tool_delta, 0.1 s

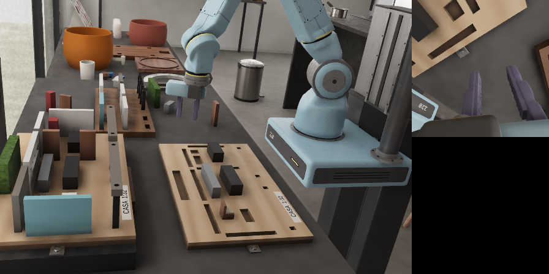R 9 416 1109, -1 100 -1, -99 0 11, 32. Base. Camera 508, 4 40 92, 99 -11 0

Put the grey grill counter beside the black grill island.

R450519500500499506500 B500500500
